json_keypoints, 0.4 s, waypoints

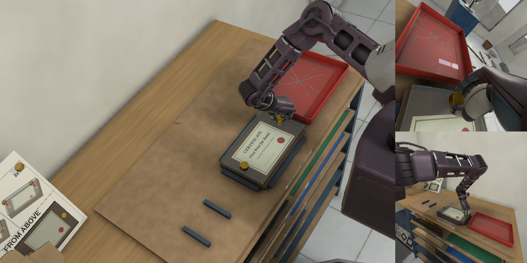R 435 -252 69, 0 0 -100, -53 -85 -1, 19, tips 12 23 104, 21 55 105, 5 54 104, -8 33 50, -18 33 45. Base. Camera 17 500 1089, 47 -43 -77, -79 -59 -15
{"arm": {"points": [434.6, -252.6, 189.1, 445.4, -235.6, 69.2, 424.6, -268.5, 69.0], "thumb": [12.0, 23.0, 104.1], "index": [20.6, 54.7, 105.2], "middle": [5.1, 54.4, 104.3], "ring": [-8.3, 33.5, 49.8], "little": [-17.9, 33.4, 44.8]}, "base": [0.0, 0.0, 0.000]}

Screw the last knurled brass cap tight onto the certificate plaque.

{"arm": {"points": [435.2, -253.2, 189.0, 447.7, -251.7, 68.9, 422.1, -254.9, 69.0], "thumb": [13.9, 28.6, 103.1], "index": [19.6, 53.0, 105.2], "middle": [4.8, 53.6, 104.5], "ring": [-8.3, 34.5, 48.3], "little": [-17.9, 34.4, 42.8]}, "base": [-0.1, -0.1, 0.000]}
